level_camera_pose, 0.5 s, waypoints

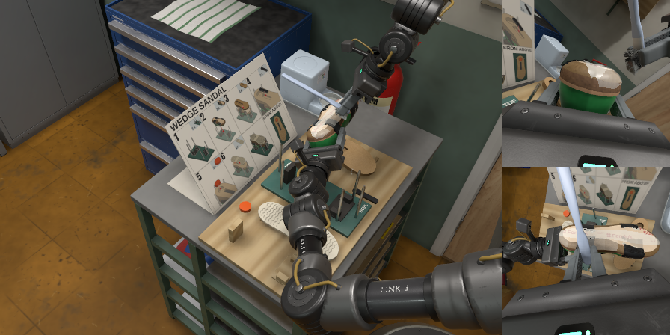R 225 761 883, -45 89 3, 24 9 97, 17. L 196 855 882, 32 4 95, 85 -45 -27, 74. Base. Camera 1096, 0 74 67, 100 0 0
R556690471455589503524509597017 L549714470532504595585455473074 B500500500

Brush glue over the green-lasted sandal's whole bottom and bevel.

R545686460483598510514492599000 L549710469530524592590460481065
